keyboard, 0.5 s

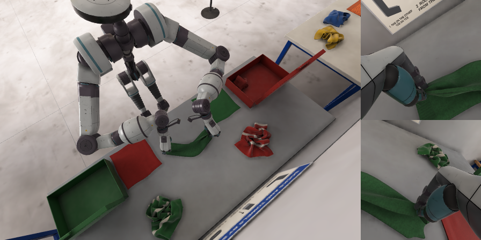R -158 1113 315, -1 100 -1, -4 -1 -100, 0, tips 19 52 152, 30 60 154, 3 60 154. L 130 1105 403, 2 100 -1, -70 2 71, 0, tips 19 -41 154, 31 -60 154, 5 -60 154. Base. Camera 1988, -6 90 42, 100 7 0

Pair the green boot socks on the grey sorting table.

R> a8 f21 w8 e2 L> a10 f25 w22 q3
